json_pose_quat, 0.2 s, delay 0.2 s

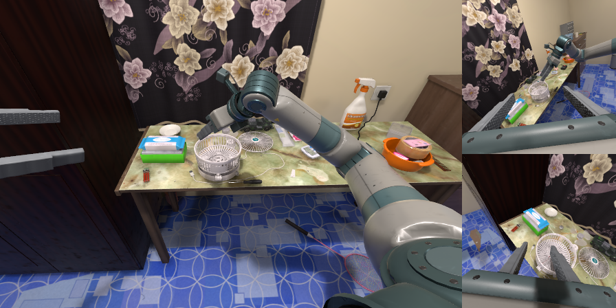R 654 -266 257, 68 18 -71, 25 -97 0, 60. L 573 65 402, 27 -90 -34, -96 -24 -14, 128. Base. Head -30 39. Camera 130 -43 627, 67 -38 -63, -49 -87 0
{"right": {"position": [0.654, -0.266, 0.257], "rotation": [0.050, -0.916, -0.117, -0.379], "gripper": 0.060}, "left": {"position": [0.573, 0.065, 0.402], "rotation": [0.305, 0.619, -0.538, 0.484], "gripper": 0.128}, "base": [0.000, 0.000, 0.000], "head": [-0.517, 0.682]}

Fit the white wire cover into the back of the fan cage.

{"right": {"position": [0.653, -0.264, 0.259]}, "left": {"position": [0.572, 0.067, 0.402], "rotation": [0.305, 0.619, -0.538, 0.485]}, "base": [0.003, -0.004, -0.009]}
